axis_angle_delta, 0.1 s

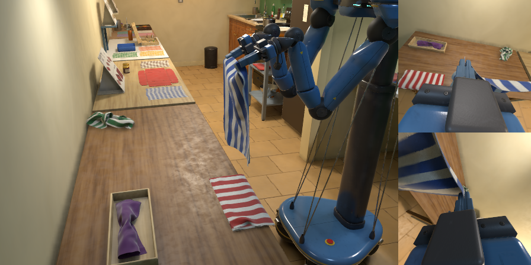R 571 -129 1211, 89 0 -46, 46 0 89, 2. L 581 95 1239, 92 0 -39, 0 -100 0, 3. Base. Camera 993 1323 1540, -17 -89 -42, -98 20 -2

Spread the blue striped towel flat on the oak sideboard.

right position: -0.2 0.0 -3.7; rotation: -0.09 0.99 0.12 4.3; gripper: 0.0
left position: -0.2 0.0 -4.1; rotation: 0.07 1.00 0.00 4.0; gripper: 0.0
base: 0.0 0.0 0.0
